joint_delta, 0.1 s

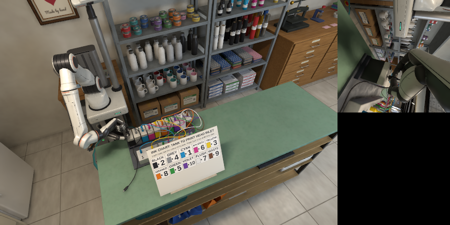R joints 12 28 121 16 104 103, 436 147 985, 26 82 -51, -95 32 1, 0, tips 24 52 155, 26 79 157, 9 64 89, -14 61 79, -31 59 72. Torso joints 584. Base. Camera 1255 184 1960, -66 20 -73, 36 93 -7

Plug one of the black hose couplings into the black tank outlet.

R500505499501495501500t506523487i505478486m500500500r500500500l501499500 B500500500
